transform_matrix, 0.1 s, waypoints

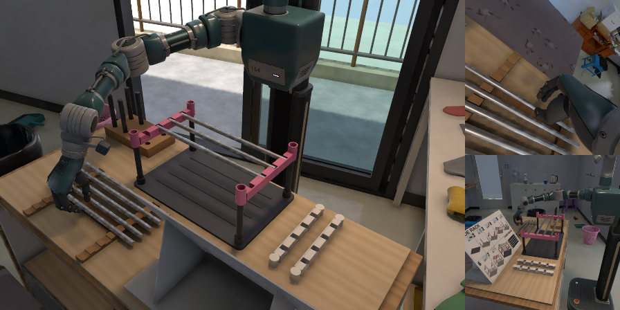R 718 -132 840, -23 1 -97, 97 0 -23, 19, tips 15 30 125, 24 63 125, 7 64 126, -10 40 66, -22 39 59. Base. Camera 1083 635 1536, -65 -49 -58, -62 79 2
matrix: 0.004 0.974 -0.227 0.718 1.000 -0.002 0.006 -0.132 0.005 -0.227 -0.974 0.840; gripper: 0.019; thumb: 0.015 0.030 0.125; index: 0.024 0.063 0.125; middle: 0.007 0.064 0.126; ring: -0.010 0.040 0.066; little: -0.022 0.039 0.059
base: 0.000 0.000 0.000

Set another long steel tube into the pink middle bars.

matrix: -0.001 0.973 -0.231 0.715 1.000 0.003 0.008 -0.135 0.008 -0.231 -0.973 0.829; middle: 0.007 0.063 0.126; ring: -0.010 0.040 0.064; little: -0.021 0.039 0.058
